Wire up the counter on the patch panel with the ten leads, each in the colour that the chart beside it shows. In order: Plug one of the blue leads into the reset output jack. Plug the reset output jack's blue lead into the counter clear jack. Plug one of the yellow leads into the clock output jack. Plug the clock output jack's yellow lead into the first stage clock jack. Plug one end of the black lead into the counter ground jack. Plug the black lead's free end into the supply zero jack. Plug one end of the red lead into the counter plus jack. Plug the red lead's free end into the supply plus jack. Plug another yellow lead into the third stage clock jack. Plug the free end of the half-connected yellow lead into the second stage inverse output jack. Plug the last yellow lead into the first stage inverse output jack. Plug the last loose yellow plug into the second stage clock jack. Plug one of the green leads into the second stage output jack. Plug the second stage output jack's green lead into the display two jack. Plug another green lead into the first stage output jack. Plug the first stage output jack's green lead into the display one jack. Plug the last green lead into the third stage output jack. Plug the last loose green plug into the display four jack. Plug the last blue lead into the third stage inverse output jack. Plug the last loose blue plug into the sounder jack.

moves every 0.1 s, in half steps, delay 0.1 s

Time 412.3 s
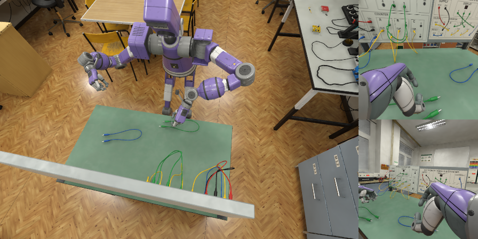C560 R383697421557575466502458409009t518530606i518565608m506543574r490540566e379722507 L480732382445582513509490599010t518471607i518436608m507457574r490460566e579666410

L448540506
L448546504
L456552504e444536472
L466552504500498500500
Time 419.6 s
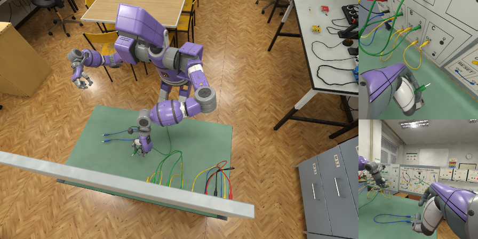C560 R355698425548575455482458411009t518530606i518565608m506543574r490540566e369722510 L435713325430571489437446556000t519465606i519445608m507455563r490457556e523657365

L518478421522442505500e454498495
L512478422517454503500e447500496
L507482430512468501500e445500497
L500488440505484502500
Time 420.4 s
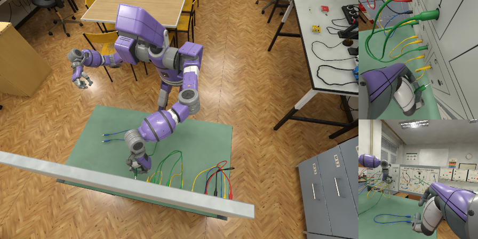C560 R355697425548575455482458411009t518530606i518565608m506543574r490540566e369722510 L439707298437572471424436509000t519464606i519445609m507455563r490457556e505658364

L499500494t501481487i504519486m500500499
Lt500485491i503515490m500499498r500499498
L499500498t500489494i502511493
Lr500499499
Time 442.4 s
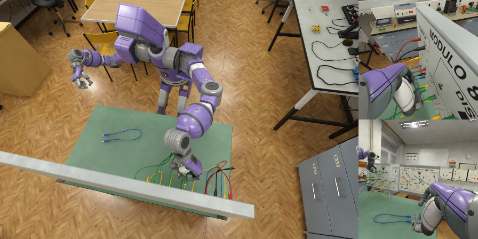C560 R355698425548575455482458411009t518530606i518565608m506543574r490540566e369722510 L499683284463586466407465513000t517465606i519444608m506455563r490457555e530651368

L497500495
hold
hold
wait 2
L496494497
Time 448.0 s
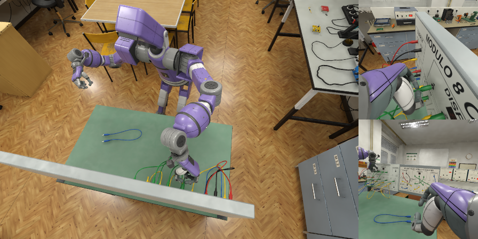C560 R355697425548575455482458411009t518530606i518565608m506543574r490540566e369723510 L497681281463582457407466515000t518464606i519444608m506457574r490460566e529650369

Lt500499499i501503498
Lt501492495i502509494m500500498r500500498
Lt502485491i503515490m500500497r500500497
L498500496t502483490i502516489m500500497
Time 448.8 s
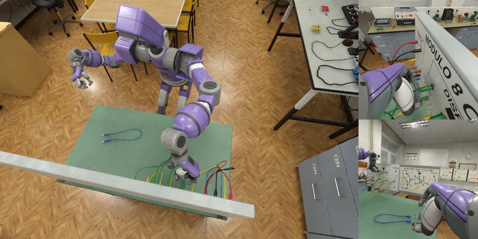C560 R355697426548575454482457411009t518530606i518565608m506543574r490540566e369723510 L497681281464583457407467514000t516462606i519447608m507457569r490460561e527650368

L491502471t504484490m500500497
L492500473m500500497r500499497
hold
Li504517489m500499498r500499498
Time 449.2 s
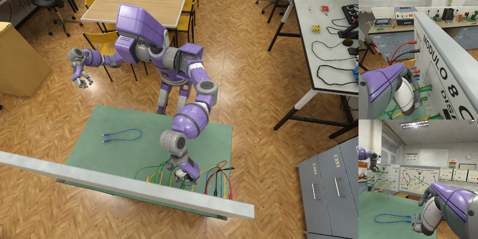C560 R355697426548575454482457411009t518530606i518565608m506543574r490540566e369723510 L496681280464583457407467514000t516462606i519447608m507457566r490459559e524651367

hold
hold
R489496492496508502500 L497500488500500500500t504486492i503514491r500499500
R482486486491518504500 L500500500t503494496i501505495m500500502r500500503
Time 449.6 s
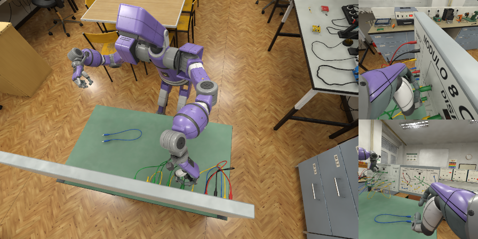C560 R355697426548575454482457411009t518530606i518565608m506543574r490540566e369723510 L496681280464583457407467514000t516462606i519447608m507456564r490458557e525651367

R475478465484526508500 L500500500t502504500i499493499m500501508r500501505
R473472444477530513500 L500500500t502508501i499489500m500501506r500501505
R478458422470530521500 Lt501509503i498488501r500501506
R488446404464528526500e498514450 L501498502t500506501i499493501m500500502r500501505
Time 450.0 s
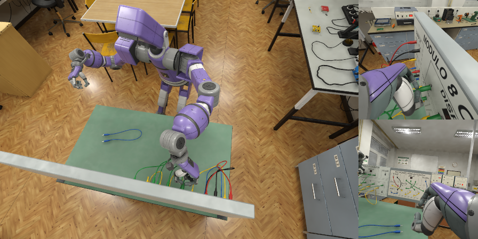C560 R350693419535571439471447421009t518530606i518565608m506543574r490540566e370725508 L496681280464582457407466514001t517465605i518442607m507457570r490459561e527650368

R505432398460522532500e497516437 L506492513t500502500i500498500m500500504
R526424401459516539500e496516427 L513482527i500501500
R548422411456508543500 L526468550
R566420420457500545500 L532452567500502500500
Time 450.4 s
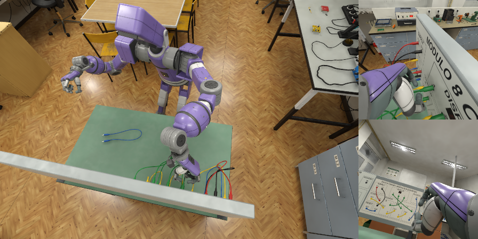C560 R350679397509556417475421444009t518530606i518565608m506543574r490540566e369728495 L497679283464583457407467514010t517471607i518435608m507457573r490460566e530649369

R584424434458492547500 L533456571505516502500
R597430443459486548500 L531468565513532505500
R610444452462480547500 L524488551519548508500
R615458463467478547500 L515504537521558512500
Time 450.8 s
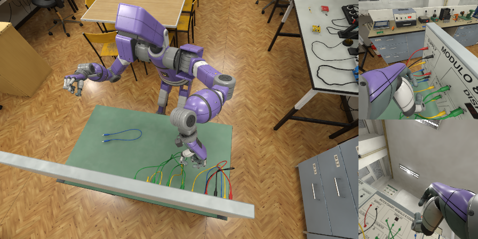C560 R366661382499528404507404472009t518530606i518565608m506543574r490540566e368729481 L504671297458583464409465523010t518471606i518436608m507457574r490460566e545648376

R606474476473476541500e461462496 L510510526519556511500
R591488486479476534500e449444513 L508510521514546511500
R580498491482478533500e455446508 L505510520512542512500
R581508493485476534500e500496471 L508512521510544515500
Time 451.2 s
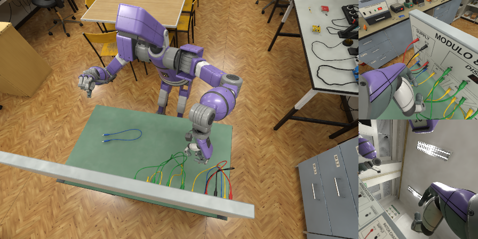C560 R389654377509508401538408496009t518530606i518565608m506543574r490540566e361722478 L506672305443582494427453550010t518471606i518436608m507457574r490460566e552651379

R591516497487472537500e541542436 L508514521509548518500
R600524501485468543500e553548429 L508518523508550521500
R604542508486464549500 L507520528506556526500
R601560516489460552500 L506522535501560530500
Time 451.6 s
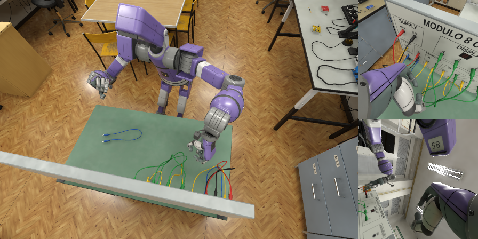C560 R409657376527502404560422516009t518530606i518565608m506543574r490540566e366725468 L507675311436574521455442568010t518471606i518436608m507457574r490460566e556655381

R591578523493458554500 L506524541497560535500
R576592526498458556500 L507524543490558540500
R556602529502460556500 L508526545485552543500
R536610534508460558500e473474495 L509528551477548544500
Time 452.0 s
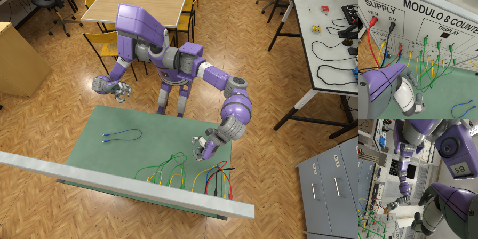C560 R429673382552510415577451541009t518530606i518565608m506543574r490540566e370728461 L507679320434559547502439579010t518471606i518436608m507457574r490460566e562662384

R515612537511462557500e466468498 L509528556468540544500
R496616537514464558500e468466498 L509528562459532544500
R477614540516466557500e471466498 L511528566450524539500
R460610541518468558500e471462500 L512530567442516532500
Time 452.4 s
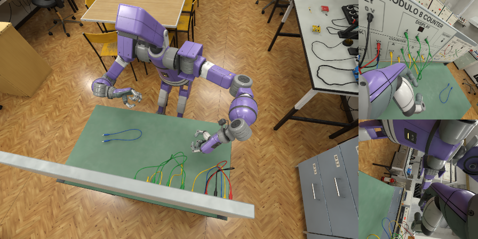C560 R434698390563539433577481561009t518530606i518565608m506543574r490540566e365722461 L509685332433550555543466584010t518471606i518436608m507457574r490460566e573670395

R442604541521472559500e468458502 L511530570435510522500e555512607
R428592539523476558500e468454502 L508528569433504512500
R415586540525478557500e471456500 L505530566432500501500
R408572539524480555500e472456502 L505528557437500492500
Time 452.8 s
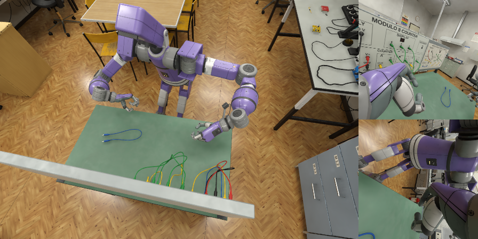C560 R422722399551572454565502576009t518530606i518565608m506543574r490540566e358714462 L511691346428561534552514584010t518471606i518436608m507457574r490460566e584672418

R398560537526484554500e464438504 L503526543448500489500
R389546537526486554500e460418504 L500520529462500489500
R386534534525488552500e465414501 L500510513481500493500
R382524536525490552500e475422499
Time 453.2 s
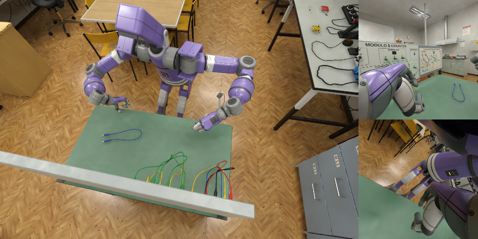C560 R399736408523594473551512585009t518530606i518565608m506543574r490540566e351701463 L511697354433574507554541573010t518471606i518436608m507457574r490460566e587676434

R382512536527492553500e480424496
R379502535527494553500e486426493
R379492533527496553500e491430491
R385482532526498550500e496438491
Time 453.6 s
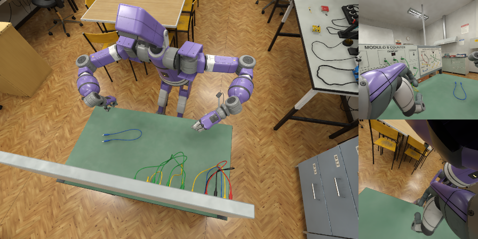C560 R371739416486599491541514590009t518530606i518565608m506543574r490540566e346684463 L512697355434575506554542572010t518471606i518436608m507457574r490460566e587676435

R395474530525498548500e498444487
R406470527522498543500e500448491
R433474516515500533500e503458488
R456482510510500522500e503470492 L500500500
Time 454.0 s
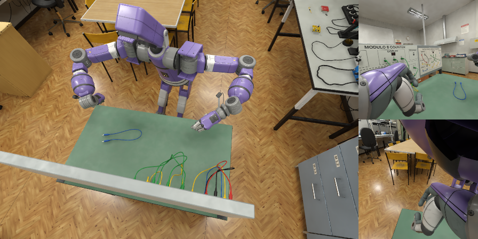C560 R347734423453588507535511593009t518530606i518565608m506543574r490540566e346672461 L512697355434575506554542572010t518471606i518436608m507457574r490460566e587676435

R479494503506500513500e502486495
R496498500e501492497
Re500498500
R502500499
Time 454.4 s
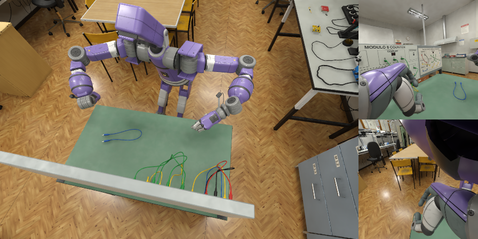C560 R340731424444582512534510593009t518530606i518565608m506543574r490540566e346668460 L512697355434575506554542572010t518471606i518436608m507457574r490460566e587676435

hold
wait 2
R502502499
hold
hold
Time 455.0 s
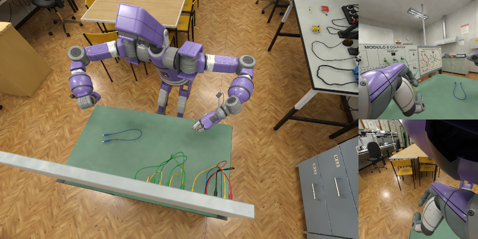C560 R341731424444582512534510593009t518530606i518565608m506543574r490540566e346668459 L512697355434575506554542572010t518471606i518436608m507457574r490460566e587676435

hold
B500501506
B499503518
B499505534
B499508549
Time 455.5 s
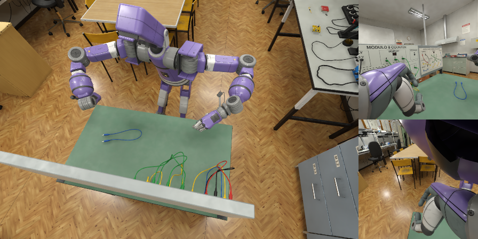C560 R343732419444582510531510594009t518530606i518565608m506543574r490540566e348668453 L516697356434575504552542574010t518471606i518436608m507457574r490460566e590676441

B499510561
B498511568
B498511570
B498510569
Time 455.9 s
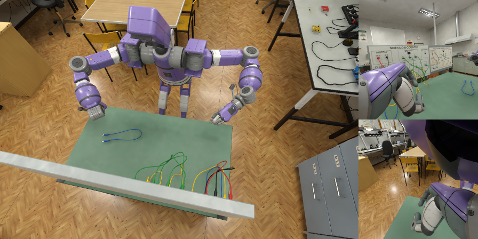C560 R357732399443582501516510598009t518530606i518565608m506543574r490540566e356668435 L538697363434575493540542582010t518471606i518436608m507457574r490460566e597676457

R500500500 B498510565
B499508554
B499507542
B499504526
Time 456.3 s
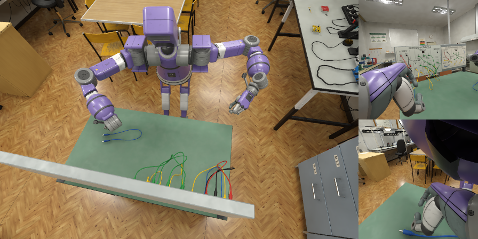C560 R379731377444582490497510599009t518530606i518565608m506543574r490540566e370668412 L563697377437575481523542588010t518471606i518436608m507457574r490460566e603676480

hold
hold
hold
hold
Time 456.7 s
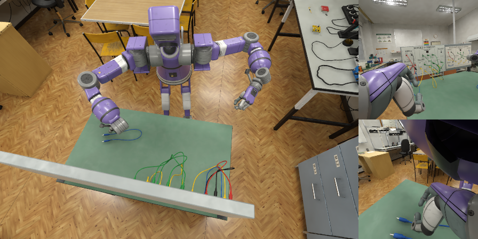C560 R384732373444582487492510599009t518530606i518565608m506543574r490540566e374668407 L568697381438575478519542589010t518471606i518436608m507457574r490460566e603676486

hold
hold
hold
R496502500
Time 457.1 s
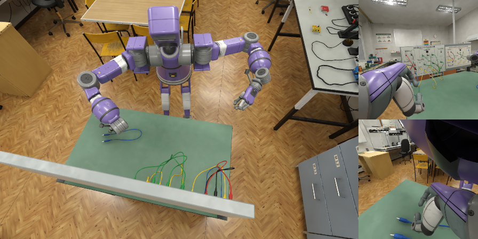C560 R384732373444582487492510599009t518530606i518565608m506543574r490540566e374668408 L568697381438575478519542589010t518471606i518436608m507457574r490460566e603676486

R482514498e498496502
R466528496500498500500e494496508
R454542495e494502508
R450550497
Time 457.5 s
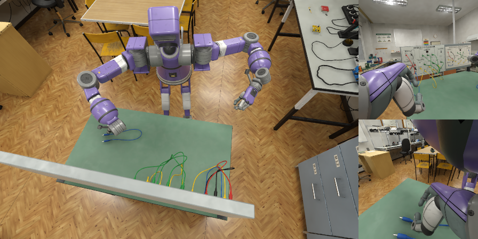C560 R378737372445582487492510599009t518530606i518565608m506543574r490540566e373668408 L568697381438575478519542589010t518471606i518436608m507457574r490460566e603676486

R456554497
R468550496498500498500
R480546498
R488540498
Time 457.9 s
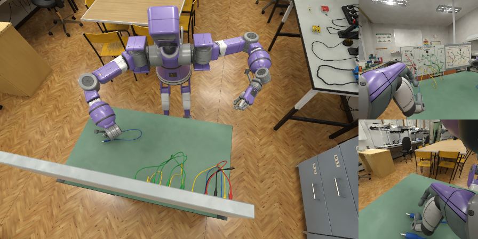C560 R371747371445583487492511599009t518530606i518565608m506543574r490540566e373671409 L568697381438575478519542589010t518471606i518436608m507457574r490460566e603676486

R496528498
R498522500
R498518500
R500516500t500502500i500497500
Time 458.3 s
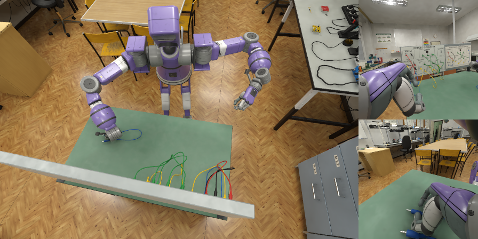C560 R369753371445583486492511599009t518530606i518565608m506543574r490540566e374674408 L568697381438575478519542589010t518471606i518436608m507457574r490460566e603676486

R500514500t500504500i501495500
R500510500
R500506500t500503500i501495500
Rt500502500i500495500
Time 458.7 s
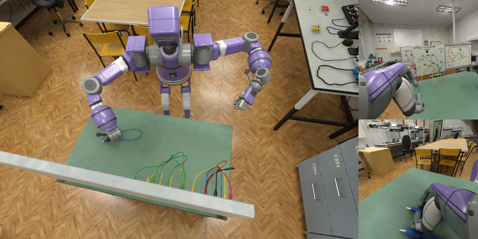C560 R369755371445583486492511599004t518533606i519560608m506543574r490540566e374676407 L568697381438575478519542589010t518471606i518436608m507457574r490460566e603676486

R502504500t500502500i500495500
R500506500t500502500i500495500
R500508500t500501499i500498499
Rt501507496i502493495m500500498r500500498
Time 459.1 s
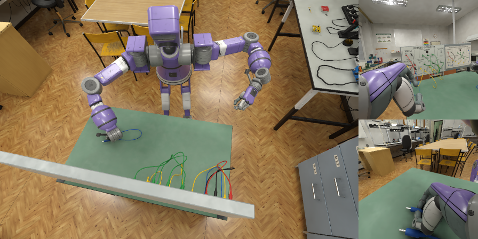C560 R369756371446583486492511599000t518534607i518556609m506543574r490540565e374676407 L568697381438575478519542589010t518471606i518436608m507457574r490460566e603676486

R500500500t502513492i503488491m500500497r500500497
R500492500t502514492i503487491m500500497
Rt501516491i503485491m500500497r501500497
R500494500t500511495i502489494m500500497r500500497
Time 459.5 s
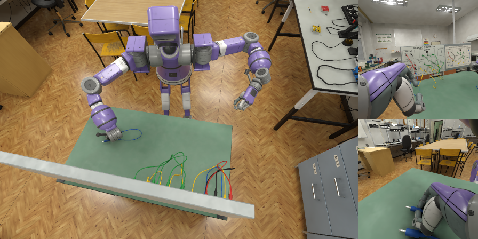C560 R369755371446583486492511599000t518535606i519556608m506543571r490540563e374676408 L568697381438575478519542589010t518471606i518436608m507457574r490460566e603676486

R500498500t500507497i501493496m500500497
Rm500500497r500501497
Rm500500497r500501497
Rm500500497
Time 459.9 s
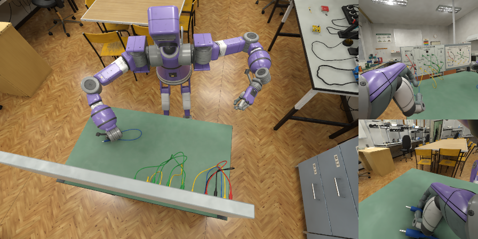C560 R369754371445583486492511599000t518535606i519556608m507544567r490541559e374676408 L568697381438575478519542589010t518471606i518436608m507457574r490460566e603676486

hold
R498500500m500501498r500501498
hold
hold
hold
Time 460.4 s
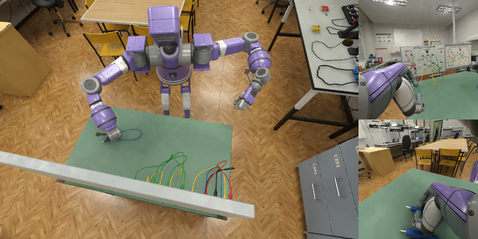C560 R369754371445583486492511599000t518535606i519556608m507544564r490542556e374676408 L568697381438575478519542589010t518471606i518436608m507457574r490460566e603676486

R500488500t501510495i502490494m500501499r500501500
R500472500t501511494i502489493
R500452500
R504436498498500500500
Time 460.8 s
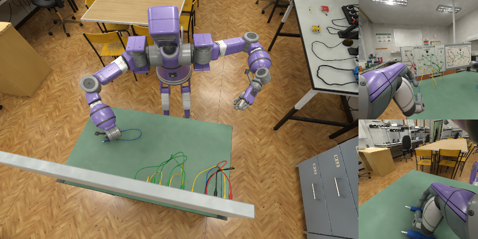C560 R369750371445583486492511599001t518535606i522556608m507545563r490543556e373674408 L568697381438575478519542589010t518471606i518436608m507457574r490460566e603676486

R520432482486500502500
R540438465472498504500t503511494
R557452449454494507500
R563466441442492507500t504511494i496490493
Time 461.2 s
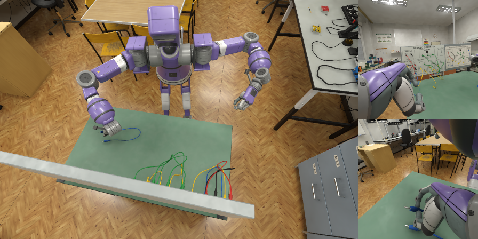C560 R375737366444579473490526596000t516535606i525554608m507545563r490543556e371669411 L568697381438575478519542589010t518471606i518436608m507457574r490460566e603676486

R561478439438490505500
R557484443436486501500t504514492i497487491e500494500
R553492447436482499500t504516490i499485489e496496506
R551494449438476497500t504519489i501483488
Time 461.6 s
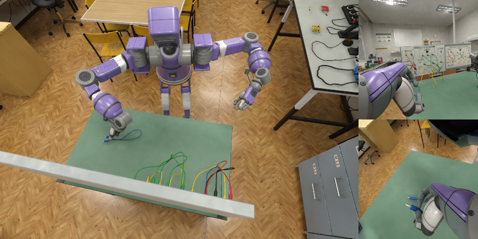C560 R388731352447556437482566573000t517535606i521555608m507545563r490543556e372667410 L568698381438575478519542589010t518471606i518436608m507457574r490460566e603676486

R547496449440472493500t504520487i502481486
R547504449444468491500t505522485i504480485
R545502449448464489500t504523485i505479484
R545502451450458487500
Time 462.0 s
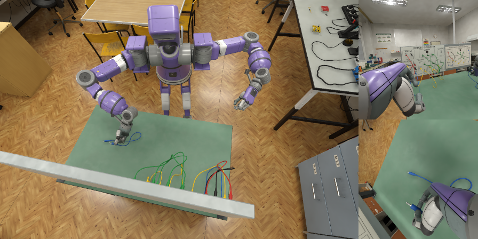C560 R400729340465525410476591535000t519535606i519555608m507545563r490543556e370669412 L568697381438575478519542589010t518471606i518436608m507457574r490460566e603675486

R545502451454452485500i505479484
R545502449462448483500
R547502447470442482500
R547500447478438486500
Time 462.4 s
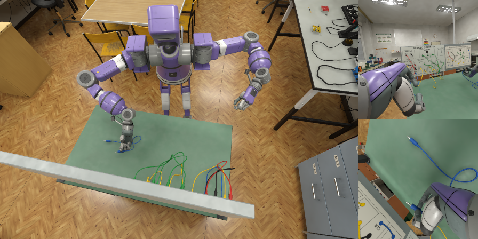C560 R412728329501497400484599497000t520536606i519555608m507545563r490543556e367674417 L568697381438575478519542589010t518471606i518436608m507457574r490460566e603675486

R549498445486436488500
R553496441494434488500e510488480
R559492439504434492500
R561488437512434496500
